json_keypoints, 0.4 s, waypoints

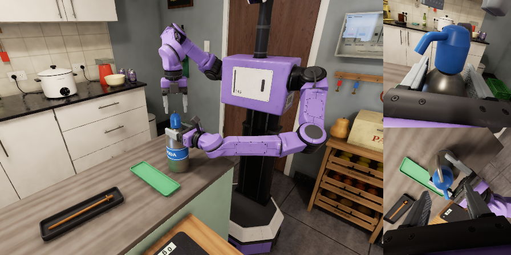R 520 -127 295, 0 1 -100, -69 72 0, 62. L 511 -152 198, -5 -100 2, -100 5 0, 66. Base. Camera 1056 402 588, -68 -58 -45, -63 77 -3
{"right": {"points": [519.7, -128.0, 414.6, 548.2, -156.9, 294.4, 491.5, -97.7, 294.8]}, "left": {"points": [517.5, -31.8, 196.0, 468.2, -149.4, 198.0, 554.4, -153.8, 198.2]}, "base": [0.0, 0.0, 0.000]}

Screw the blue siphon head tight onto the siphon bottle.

{"right": {"points": [514.3, -142.7, 412.6, 542.0, -172.3, 292.5, 486.1, -112.4, 292.7]}, "left": {"points": [517.3, -31.9, 189.3, 472.7, -150.0, 189.4, 551.3, -153.5, 189.1]}}
